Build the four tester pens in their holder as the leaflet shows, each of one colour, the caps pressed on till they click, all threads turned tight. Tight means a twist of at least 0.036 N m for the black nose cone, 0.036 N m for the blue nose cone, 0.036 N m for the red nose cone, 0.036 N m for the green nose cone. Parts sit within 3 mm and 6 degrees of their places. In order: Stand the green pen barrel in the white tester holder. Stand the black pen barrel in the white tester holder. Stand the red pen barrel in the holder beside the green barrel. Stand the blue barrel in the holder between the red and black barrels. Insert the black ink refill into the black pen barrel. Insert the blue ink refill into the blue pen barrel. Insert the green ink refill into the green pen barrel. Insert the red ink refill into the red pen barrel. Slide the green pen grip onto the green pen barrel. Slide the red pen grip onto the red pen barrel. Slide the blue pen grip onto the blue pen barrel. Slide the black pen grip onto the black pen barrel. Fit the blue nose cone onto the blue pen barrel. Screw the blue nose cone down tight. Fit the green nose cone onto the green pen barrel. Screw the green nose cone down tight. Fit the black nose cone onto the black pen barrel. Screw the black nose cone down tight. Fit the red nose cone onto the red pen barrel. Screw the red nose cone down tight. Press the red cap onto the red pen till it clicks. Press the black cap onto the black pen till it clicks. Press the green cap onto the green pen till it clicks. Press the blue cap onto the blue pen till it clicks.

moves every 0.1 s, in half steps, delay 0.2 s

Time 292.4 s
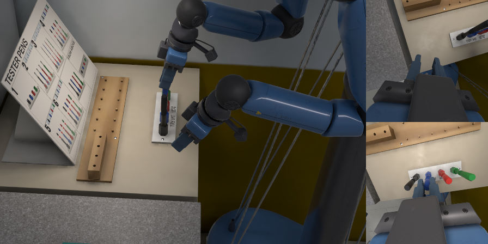C541 R496733560474596500504501600015e579699595 L507733504456587523546500589030e612692486

R500514500
R500512500
R502510499
R503512501
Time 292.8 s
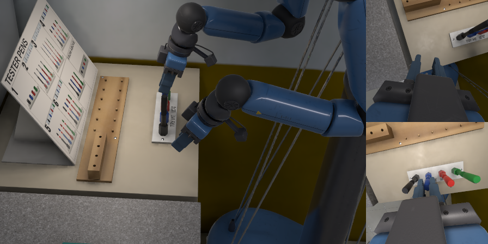C541 R496735559473596500504501600015e580699596 L507733504456586523546500589030e612692486

R500512500
R500508500
R500502500
R500500500
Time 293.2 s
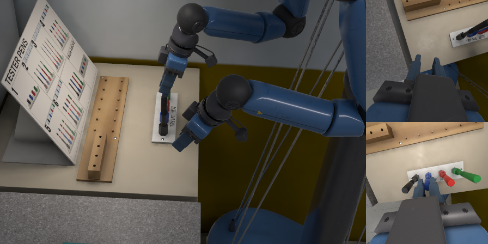C541 R496735560473596500504501600015e580699596 L507733505455586523546500589030e612692486

hold
hold
hold
R500500500500500500515
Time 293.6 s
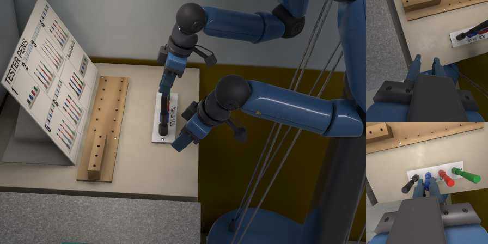C541 R496735560474596500504501600015e580699596 L507733504456587523546500589030e612692486

hold
hold
hold
hold
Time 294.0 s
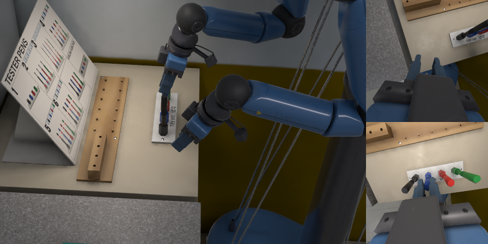C541 R496735560474596500504501600028e580699596 L507733504456587523546500589030e612692486

hold
R500488500
R500466500
R502456504
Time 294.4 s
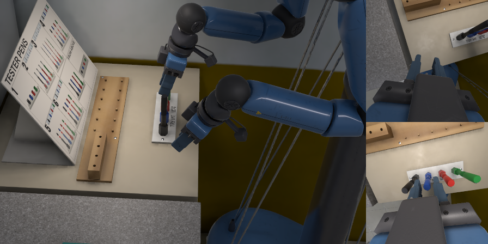C541 R496735560474596500504501600030e580699596 L507733504456587523546500589030e612692486

R504466509
R507478523
R514486542
R523492560
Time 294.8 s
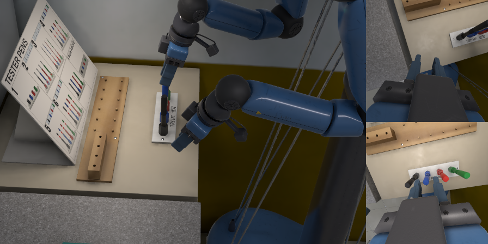C541 R497727562474596500504501600030e579699595 L507733504456587523546500589030e612692486

R529500577
R532506587
R531510590
R530512588
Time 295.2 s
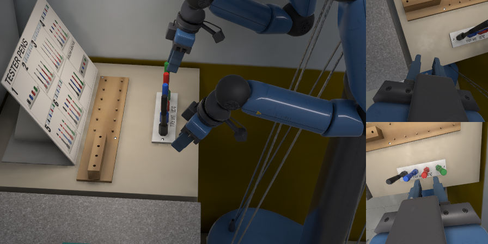C541 R503727578474596500503501600030e590699599 L507733505456587523546500589030e612692486

R530512583
R527514572
R521518556
R513518540
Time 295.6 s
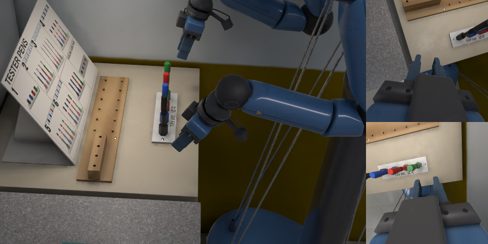C541 R510729597474596500503501600030e601697596 L507733504456587523546500589030e612692486

R508518525
R504514512
R502506504502502499500
hold
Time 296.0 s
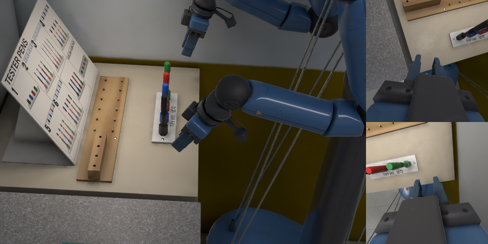C541 R512733603474596500503501600030e604696593 L507733504456587523546500589030e612692486

hold
hold
hold
hold
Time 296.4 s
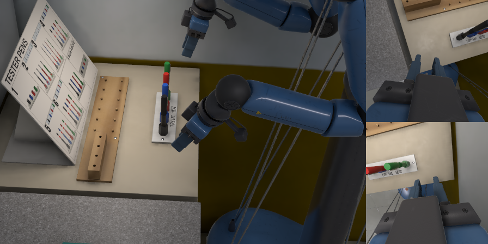C541 R512733603474597501504500600030e604696593 L507733504456587523546500589030e612692486

hold
hold
hold
hold
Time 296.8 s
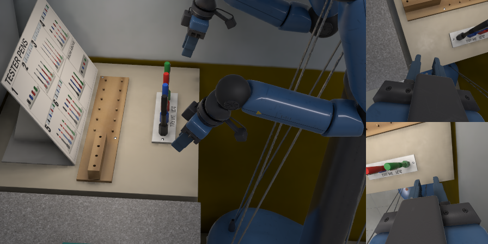C541 R512733603474597501504500600030e604696593 L507733504456587523546500589030e612692486

hold
hold
hold
hold
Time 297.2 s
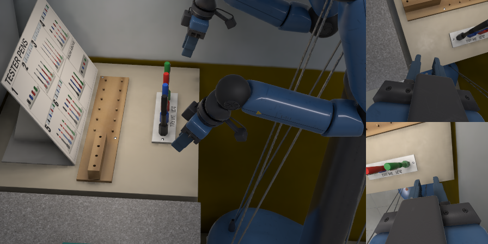C541 R512733603474597501504500600030e604696593 L507733504456587523546500589030e612692486

done
